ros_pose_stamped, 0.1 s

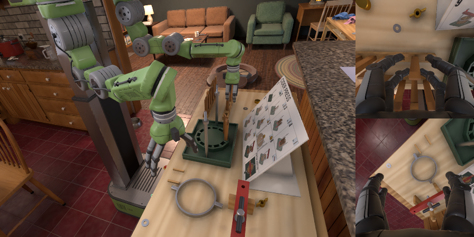R 509 -391 231, 0 0 -100, 60 80 0, 126, tips 18 -74 147, 18 74 147, -18 74 147, -18 -74 147. L 605 200 120, 1 0 -100, 1 -100 0, 47, tips 18 31 147, 18 -31 147, -18 -17 148, -18 18 148. Base. Camera 716 -755 668, -35 74 -58, 93 35 -11
right_pose: {position: {x: 0.5093, y: -0.3907, z: 0.2314}, orientation: {x: -0.315, y: -0.949, z: -0.001, w: 0.001}}
right_gripper: {position: 0.1261}
right_thumb: {thumb_x: 0.0184, thumb_y: -0.0739, thumb_z: 0.1467}
right_index: {index_x: 0.0184, index_y: 0.0737, index_z: 0.1467}
right_middle: {middle_x: -0.0184, middle_y: 0.0737, middle_z: 0.1467}
right_ring: {ring_x: -0.0184, ring_y: -0.0737, ring_z: 0.1467}
left_pose: {position: {x: 0.6052, y: 0.1996, z: 0.1199}, orientation: {x: 1.000, y: 0.004, z: 0.004, w: 0.002}}
left_gripper: {position: 0.0466}
left_thumb: {thumb_x: 0.0184, thumb_y: 0.0313, thumb_z: 0.1466}
left_index: {index_x: 0.0184, index_y: -0.0313, index_z: 0.1466}
left_middle: {middle_x: -0.0184, middle_y: -0.0169, middle_z: 0.1476}
left_ring: {ring_x: -0.0184, ring_y: 0.0181, ring_z: 0.1477}
base: {forward: 0.0000, left: 0.0000, turn_left: 0.000}

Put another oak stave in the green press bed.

right_pose: {position: {x: 0.5094, y: -0.3905, z: 0.2315}, orientation: {x: -0.315, y: -0.949, z: -0.001, w: 0.001}}
right_index: {index_x: 0.0184, index_y: 0.0736, index_z: 0.1467}
right_middle: {middle_x: -0.0184, middle_y: 0.0736, middle_z: 0.1467}
right_ring: {ring_x: -0.0184, ring_y: -0.0736, ring_z: 0.1467}
left_pose: {position: {x: 0.6051, y: 0.1994, z: 0.1252}, orientation: {x: 1.000, y: 0.004, z: 0.004, w: 0.002}}
left_gripper: {position: 0.0467}
left_index: {index_x: 0.0184, index_y: -0.0315, index_z: 0.1466}
left_middle: {middle_x: -0.0184, middle_y: -0.0033, middle_z: 0.1430}
left_ring: {ring_x: -0.0184, ring_y: 0.0040, ring_z: 0.1429}
base: {forward: -0.0001, left: -0.0002, turn_left: 0.000}
